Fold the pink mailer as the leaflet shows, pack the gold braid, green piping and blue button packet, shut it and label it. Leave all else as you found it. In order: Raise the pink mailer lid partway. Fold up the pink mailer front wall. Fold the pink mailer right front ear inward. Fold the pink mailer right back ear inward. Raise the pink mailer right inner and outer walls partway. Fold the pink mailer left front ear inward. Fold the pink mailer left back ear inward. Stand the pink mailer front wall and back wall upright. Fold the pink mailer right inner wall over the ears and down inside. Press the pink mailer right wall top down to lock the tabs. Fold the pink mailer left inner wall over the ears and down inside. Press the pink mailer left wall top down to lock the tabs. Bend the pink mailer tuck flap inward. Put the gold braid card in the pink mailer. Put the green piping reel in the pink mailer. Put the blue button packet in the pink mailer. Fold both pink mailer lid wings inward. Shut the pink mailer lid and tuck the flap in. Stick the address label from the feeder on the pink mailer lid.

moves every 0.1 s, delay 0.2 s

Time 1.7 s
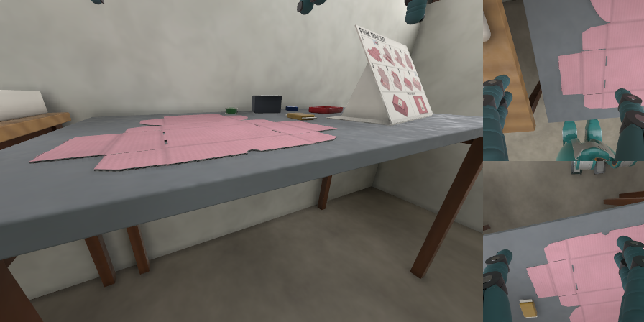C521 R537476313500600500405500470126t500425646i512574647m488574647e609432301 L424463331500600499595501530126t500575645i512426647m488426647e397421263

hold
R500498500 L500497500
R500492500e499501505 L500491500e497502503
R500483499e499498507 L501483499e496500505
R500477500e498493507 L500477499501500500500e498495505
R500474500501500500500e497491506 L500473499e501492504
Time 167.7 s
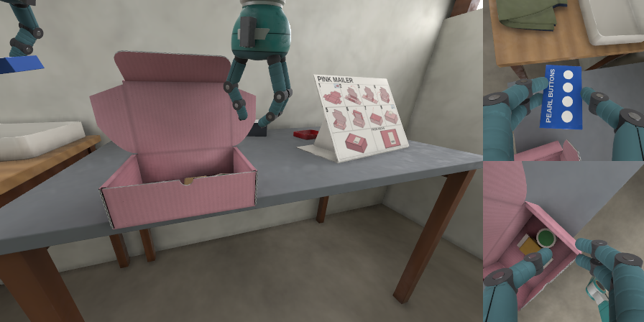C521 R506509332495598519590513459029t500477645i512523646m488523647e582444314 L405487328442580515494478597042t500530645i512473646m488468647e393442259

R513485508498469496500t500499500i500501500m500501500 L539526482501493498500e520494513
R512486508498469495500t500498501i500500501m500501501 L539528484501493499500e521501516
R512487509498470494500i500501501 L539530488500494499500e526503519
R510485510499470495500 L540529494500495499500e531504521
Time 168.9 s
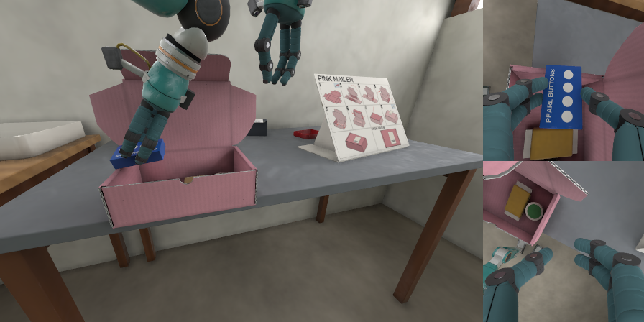C521 R515491349488599505555502583027t500478646i512521647m488522647e587444312 L456525328442581502471478593042t500530645i512473646m488468647e434453283

R489497524502470505500 L500536502493501498500
R489502522502470505500e483505507 L500523501494501498500
R488508520502470506500 L500513501497500498500
R488512517502471506500 L500509500
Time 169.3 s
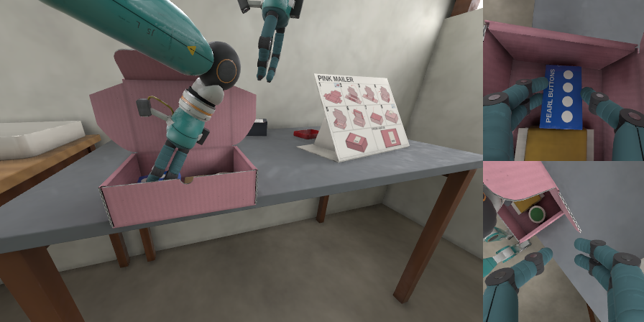C521 R510490359480598500514503599027t500478646i512521647m488522647e581447315 L458541329445583493471488595042t500530645i512473646m488468647e440464285

R492511510501482503500
L499503499t500492499i500505499m500507499
R500500500501499500500 Lt500497500i500502500m500502500
Lt500501500i500499500m500499500
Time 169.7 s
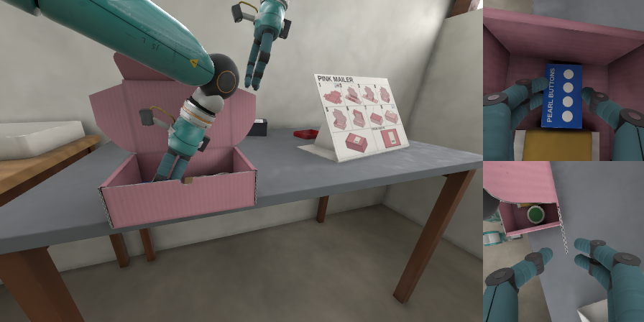C521 R507494364475597495487502599027t500478646i512521647m488522647e575450317 L458543329445583492471489595042t500531646i512474646m488469647e440466285

Lt500502500i500497501m500497500
Lt500503500i500495501m500496500
L499502500500500500500t500503500i500494501m500495500
Lt500506499i500488501
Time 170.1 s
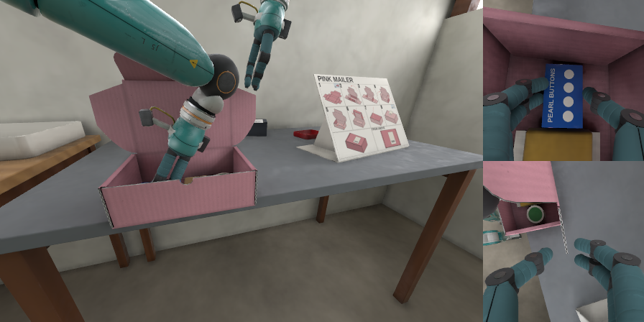C521 R507494364475597495486501599027t500478646i512521647m488522647e576450317 L458543329445583492471489595046t500533646i512474645m488467647e440466285

Lt500504500i500486502
Li500487501
L500500500t500501500i500491501
Li500500499
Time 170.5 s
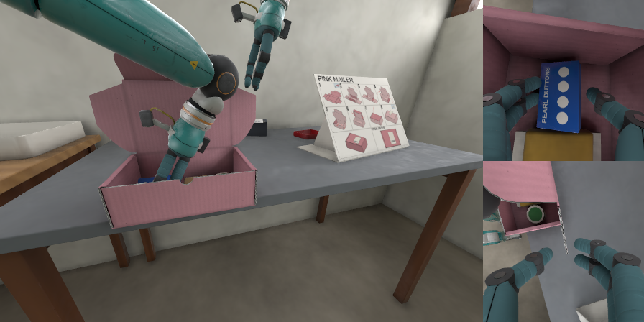C521 R507494364475597495486501599027t500478646i512521647m488522647e576450317 L457543329445583492471490595058t500538646i512462647m488463647e440466285

Li500504500
Lm500499500
hold
hold
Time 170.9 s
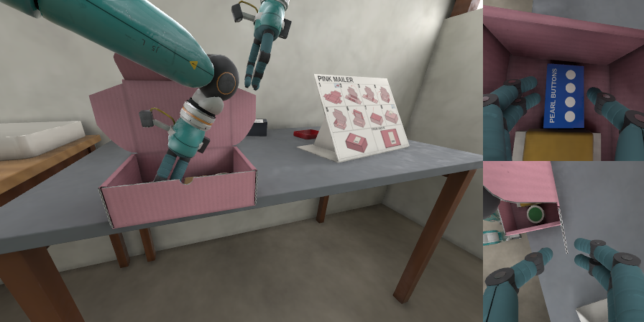C521 R507494364475597495486501599027t500478646i512521647m488522647e576450317 L458543329445583492471489595060t500539646i512461647m488463647e440466285

L499495500501500500500
L499488500502500501500
L500475500505500502500
L501464499508500502500
L500457499509500502500
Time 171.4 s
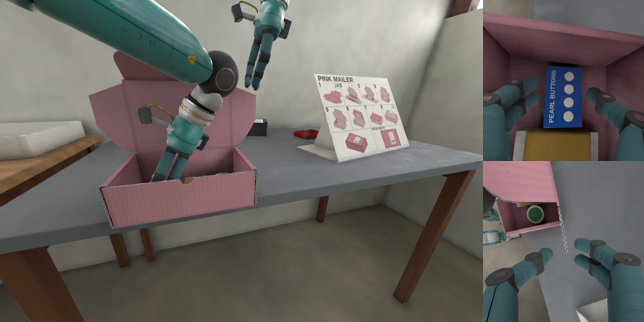C521 R507494364475597495486501599027t500478646i512521647m488522647e576450317 L457540329444583494471487595060t500539646i512462647m488462647e439462285

L499457498508502501500t500496500i500504500m500504500
L495467492503511495500t500488500i500512500m500512500
L490479485498520488500t500488500i500512500m500512500
L486484481496524485500t500488500i500512500m500512500
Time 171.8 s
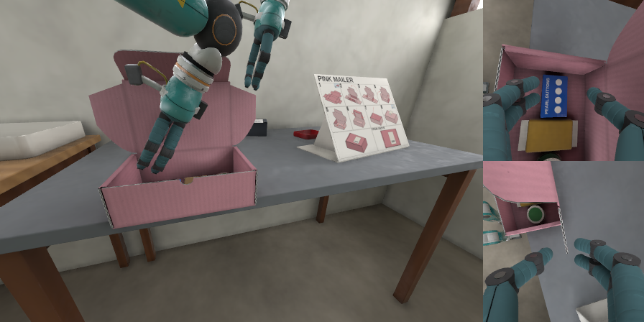C521 R507494364475597495486501599027t500478646i512521647m488522647e576450317 L457522328443582507474475593056t500537646i512464647m488464647e431449282

L486484481496526484500t500497499i500502499m500502499
L487485482495526485500t500494499i500505499m500505499
L487486483495526486500t500499500i500501500m500501500
L486485486495527488500t500495499i500504499m500504499e458494468
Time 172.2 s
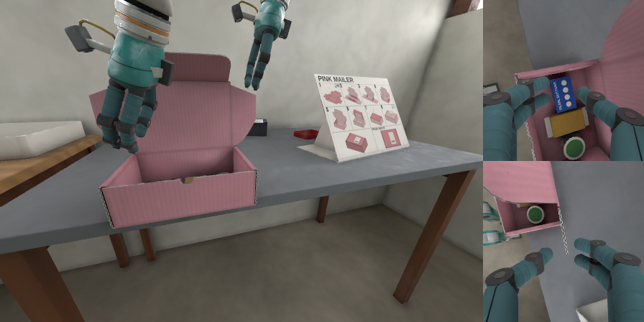C521 R507494364475597495486501599027t500478646i512521647m488522647e576450317 L453516322464592518501481598033t500525645i512475647m488475647e412443274

L484485489495529491500t500499500i500502500m500502500
L484485492495530496500t500498500
L484486495495530499500t500495498i500504499m500504499
L484486498495530501500t500500501i500500501m500500501
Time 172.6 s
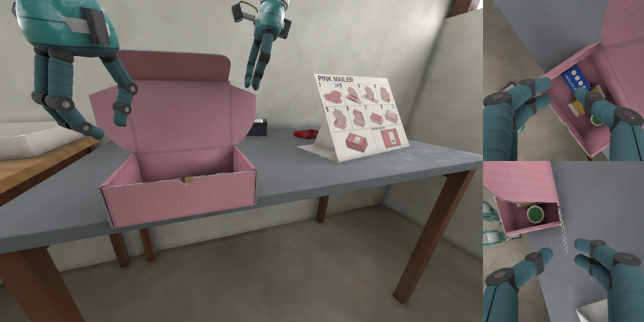C521 R507493364475597495486501599027t500478646i512521647m488522647e576450317 L448510315490597520537485592027t500522645i512478646m488478646e394441260

L483487500495530503500t500496499i500503499m500503499
L483487500496530504500t500501501i500500501m500499501
L483487500496530504500t500502501
L483486501496531503500i500499501
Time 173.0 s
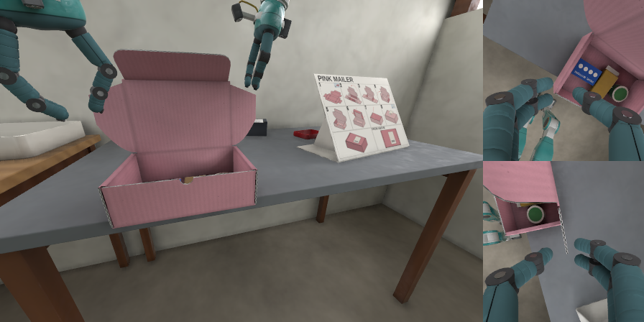C521 R507493364475597495486501599027t500478646i512521647m488522647e576450317 L440503314498599515577492563023t500519644i512480646m488480646e387441253

L484486502497531503500e497496494
L485487504498530503500
L486487506498530503500
L488489510500531502500
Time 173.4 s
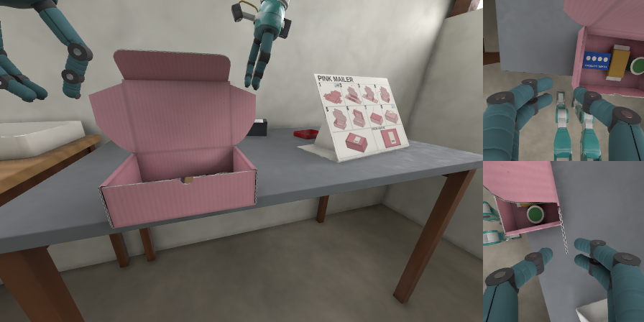C521 R507493364475597495486501599027t500478646i512521647m488522647e576450317 L433497314499599510597498523026t500522646i512479647m488479647e386440250

L489490515501531500500
L491490520503531499500
L493491524504530498500
L494492526504530497500
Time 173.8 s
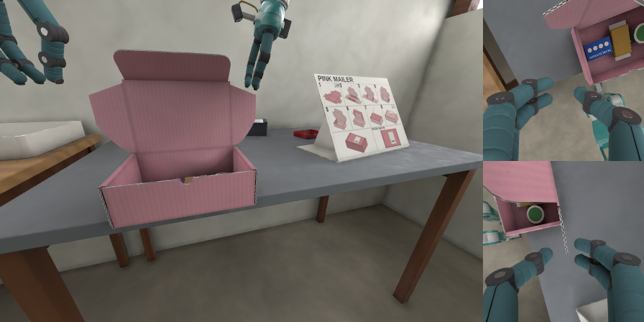C521 R507493364475597495486501599027t500478646i512521647m488522647e576450317 L428493318502600510599500484026t500522646i512479647m488479647e386441250

L495493526504530497500
L496497525505530496500e508506512
L497502525505531496500e510506513
L499509524505531497500e511512515
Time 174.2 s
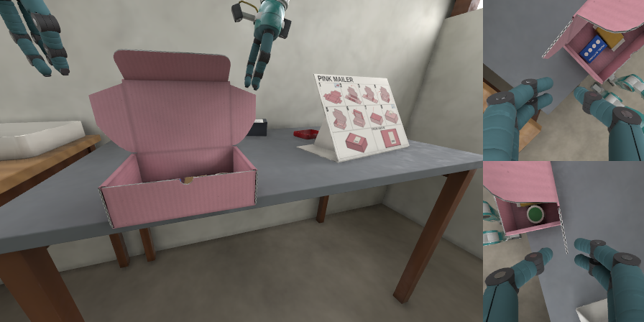C521 R507493364475597495486501599027t500478646i512521647m488522647e576450317 L425489330513598512578497438026t500522646i512479647m488479647e389445256

L502513521505528497500e511515516
L501511512503517498500e507511511
L500502504e502503503
L500499500501501500500e500498500
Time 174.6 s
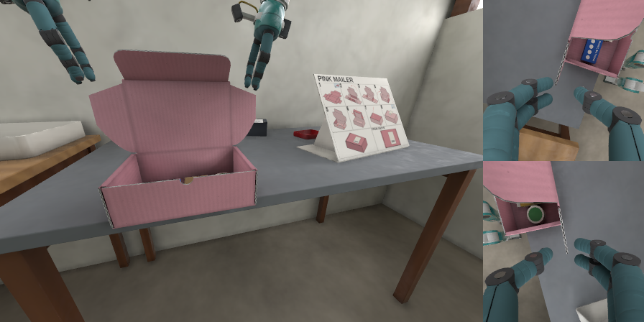C521 R507494364475597495486501599027t500478646i512521647m488522647e576450317 L425493339523597511546498411026t500522646i512479647m488479647e393450262

hold
hold
R498508500t500501500i500499500m500498500 L502509501t500498500i500502500m500503500
R496517499t500505499i500497499m500496499 L504517501499500500500t500496499i500503499m500503499
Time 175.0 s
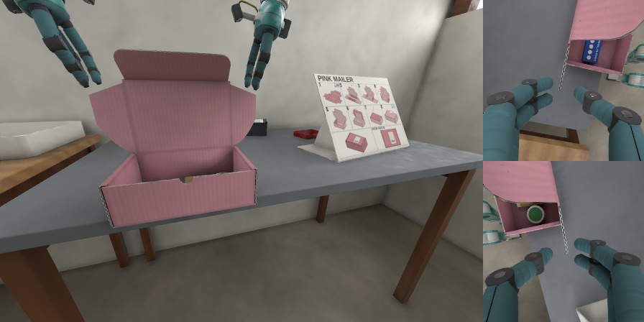C521 R507493364475597495486501599027t500478646i512521647m488522647e576450317 L425493340524597511544499410026t500522646i512479647m488479647e393449262

R495522499t500504500i500496500m500496500 L505521501t500497500i500504500m500503500
R495519499t500502499i500498499m500497499 L505519501t500497499i500502499
R496515499t500506498i500495499m500494498 L504516501t500493498i500505499m500505499
R497511499t500505500i500496500m500495500 L503511501t500496500i500504500m500504500
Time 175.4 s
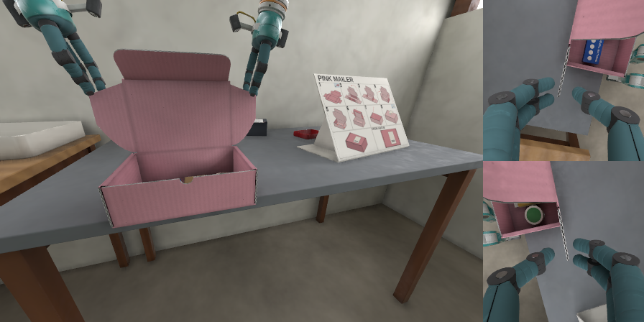C521 R505499363475597495486501599021t500481645i512519646m488519647e576453318 L427498340524597510544499410021t500519645i512481646m488481646e393452263

R499506500t500503501 L502506500t500497501m500504500
Rt500502501i500497501m500497501 Lt500498502i500503501m500503501
R500500500t500504500i500496500m500495500 Lt500497500i500504500m500504500
R500500499500499500500t500505500i500495500m500495500 Lt500495500i500505500m500505500
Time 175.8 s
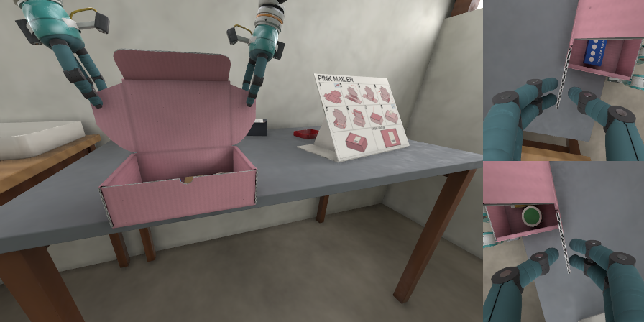C521 R504504363475597495486501599012t500486645i512515646m488514647e576455318 L428504340524597510544498410012t500514645i512486646m488485646e393454263

R500500499499498500500t500505500i500495500m500495500 L500500499499500500500t500495500i500505500m500505500
R500500498497500500500t500504500i500495500m500495500 L501500498498499500500t500495500i500505500m500505500
R500500494497512499500t500499500i500495500m500499500 L504499495497489500500t500495500i500505500m500501500
R499499490498524498500t500499500i500495500m500500499 L506499492497477500500t500498499i500501500m500502499
